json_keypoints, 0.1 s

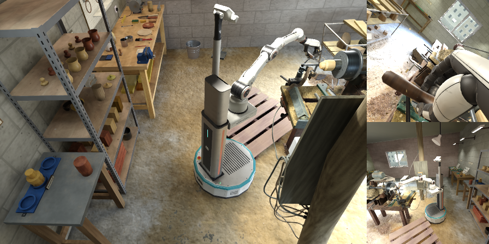R 951 30 273, 21 -22 -95, 85 -45 29, 26, tips 21 39 177, 30 86 178, 6 86 177, -18 82 172, -39 84 155. Base. Camera -969 -939 1387, 34 60 -72, 84 -53 -5
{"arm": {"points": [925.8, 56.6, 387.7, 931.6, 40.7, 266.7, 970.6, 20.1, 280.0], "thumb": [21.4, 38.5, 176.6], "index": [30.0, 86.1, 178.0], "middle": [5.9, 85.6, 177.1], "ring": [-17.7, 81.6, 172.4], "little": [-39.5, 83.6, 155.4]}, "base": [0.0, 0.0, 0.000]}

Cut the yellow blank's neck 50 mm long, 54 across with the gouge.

{"arm": {"points": [925.1, 52.2, 386.9, 936.5, 32.4, 268.1, 963.1, 18.4, 277.1], "thumb": [14.3, 66.1, 167.8], "index": [28.9, 72.1, 173.2], "middle": [6.5, 77.4, 174.0], "ring": [-17.1, 76.6, 170.5]}, "base": [-0.1, -0.1, 0.000]}
